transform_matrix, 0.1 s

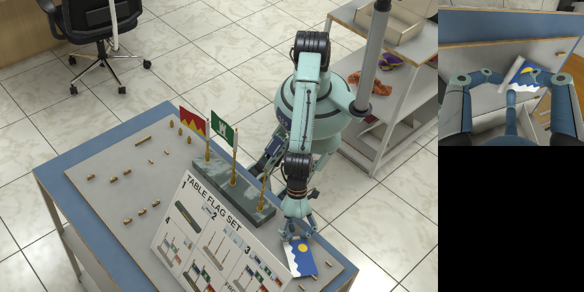R 479 427 884, 21 32 -93, 45 81 38, 28, tips 0 -22 132, 19 11 133, -19 11 133. Base. Camera 1191 853 2137, -45 -51 -73, -76 65 2
matrix: -0.867 0.454 0.205 0.479 0.498 0.806 0.319 0.427 -0.021 0.379 -0.925 0.884; gripper: 0.028; thumb: 0.000 -0.022 0.132; index: 0.019 0.011 0.133; middle: -0.019 0.011 0.133
base: 0.000 0.000 0.000

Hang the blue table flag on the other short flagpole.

matrix: -0.865 0.454 0.211 0.482 0.501 0.804 0.321 0.432 -0.024 0.383 -0.923 0.875; thumb: 0.000 -0.022 0.133; index: 0.020 0.011 0.133
